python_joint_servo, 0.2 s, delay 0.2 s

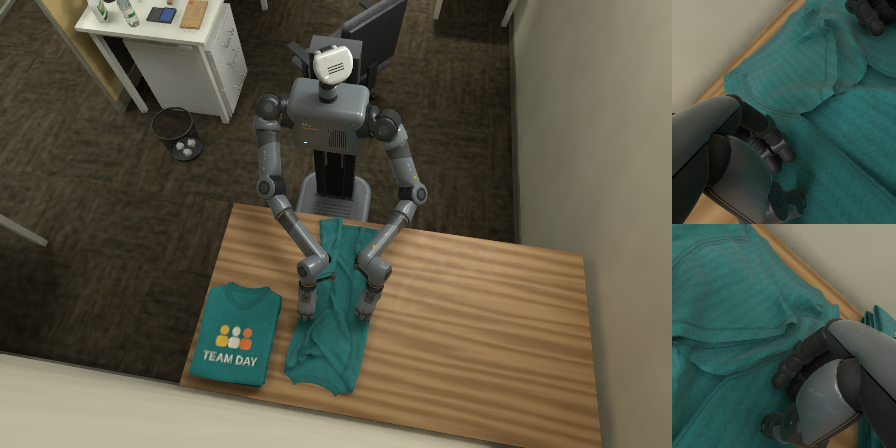R joints 59 4 -53 49 19 -62 57, 720 46 20, -1 0 -100, 100 0 -1, 26, tips 17 25 124, 25 67 125, 6 67 124, -15 69 121. L joints 30 36 -28 85 34 -60 19, 681 240 19, 1 0 -100, -98 20 -1, 26, tips 17 -25 123, 25 -68 124, 6 -68 125, -14 -68 121. Torso joints 582. Base. Camera 1033 199 1557, -41 -7 -91, -17 99 0
right.servo_j([1.026, 0.069, -0.923, 0.849, 0.336, -1.075, 0.994])
right.gripper.move(0.026)
right.move_thumb(0.017, 0.025, 0.124)
right.move_index(0.025, 0.067, 0.125)
right.move_middle(0.006, 0.067, 0.124)
right.move_ring(-0.015, 0.069, 0.121)
left.servo_j([0.527, 0.635, -0.495, 1.487, 0.597, -1.049, 0.339])
left.gripper.move(0.026)
left.move_thumb(0.017, -0.025, 0.123)
left.move_index(0.025, -0.068, 0.124)
left.move_middle(0.006, -0.068, 0.125)
left.move_ring(-0.014, -0.068, 0.121)
torso.move(0.582)
base.move(0.000, 0.000, 0.000)

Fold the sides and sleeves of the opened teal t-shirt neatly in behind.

right.servo_j([1.052, 0.054, -0.922, 0.782, 0.361, -1.033, 0.965])
right.gripper.move(0.027)
right.move_thumb(0.018, 0.025, 0.123)
right.move_index(0.025, 0.069, 0.125)
right.move_middle(0.006, 0.069, 0.125)
right.move_ring(-0.014, 0.069, 0.121)
left.servo_j([0.529, 0.632, -0.497, 1.477, 0.600, -1.047, 0.336])
left.gripper.move(0.012)
left.move_thumb(0.018, -0.038, 0.121)
left.move_index(0.025, -0.063, 0.123)
left.move_middle(0.006, -0.064, 0.123)
left.move_ring(-0.014, -0.063, 0.121)
